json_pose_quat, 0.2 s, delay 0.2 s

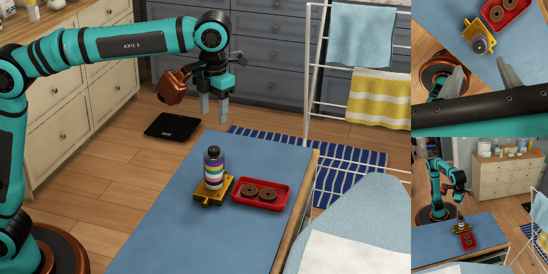R 740 -68 269, 0 0 -100, 68 -73 0, 60. Camera 759 -1250 937, -3 85 -53, 100 3 -1
{"arm": {"position": [0.740, -0.068, 0.269], "rotation": [0.001, -0.931, -0.364, 0.001], "gripper": 0.060}}

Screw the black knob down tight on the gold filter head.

{"done": true}
